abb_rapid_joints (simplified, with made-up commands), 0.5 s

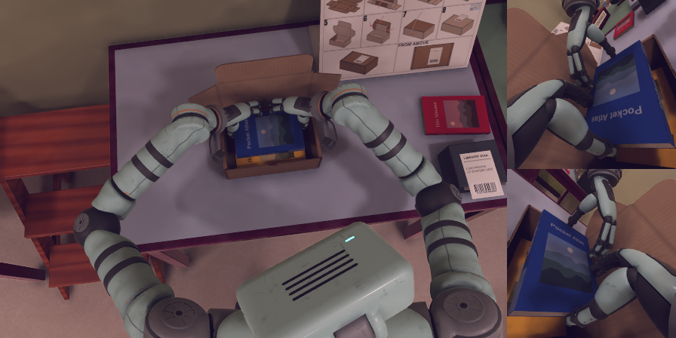R joints 62 24 -30 89 83 -82 10, 577 16 116, 9 16 -98, 44 88 18, 71, tips 12 -2 104, 17 81 105, 3 81 106. L joints 57 53 -37 103 89 -66 15, 568 121 116, 11 -14 -98, -60 78 -17, 71, tips 12 3 104, 18 -81 105, 4 -81 105. Torso joints 178. Base. Camera 135 84 1084, 31 2 -95, -3 -100 -3
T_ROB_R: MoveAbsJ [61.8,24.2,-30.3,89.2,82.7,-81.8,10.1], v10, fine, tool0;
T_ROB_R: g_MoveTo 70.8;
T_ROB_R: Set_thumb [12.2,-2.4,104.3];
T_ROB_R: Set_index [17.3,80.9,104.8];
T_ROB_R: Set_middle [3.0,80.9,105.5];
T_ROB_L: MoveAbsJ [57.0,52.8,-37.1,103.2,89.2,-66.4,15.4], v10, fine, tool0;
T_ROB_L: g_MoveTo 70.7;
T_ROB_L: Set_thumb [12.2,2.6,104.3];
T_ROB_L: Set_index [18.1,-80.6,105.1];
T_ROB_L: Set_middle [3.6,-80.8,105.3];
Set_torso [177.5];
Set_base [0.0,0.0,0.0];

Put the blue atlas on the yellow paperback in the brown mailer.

T_ROB_R: MoveAbsJ [57.1,21.9,-31.5,85.3,78.2,-75.2,3.0], v150, fine, tool0;
T_ROB_R: g_MoveTo 56.0;
T_ROB_R: Set_thumb [19.7,11.4,105.3];
T_ROB_R: Set_index [17.3,81.0,104.8];
T_ROB_R: Set_middle [3.0,80.8,105.6];
T_ROB_L: MoveAbsJ [52.1,49.0,-38.3,99.6,83.5,-60.6,9.7], v150, fine, tool0;
T_ROB_L: g_MoveTo 55.7;
T_ROB_L: Set_thumb [20.2,-11.3,105.3];
T_ROB_L: Set_index [18.2,-81.0,105.7];
T_ROB_L: Set_middle [3.7,-80.9,105.3];
Set_base [0.1,-0.1,0.0];
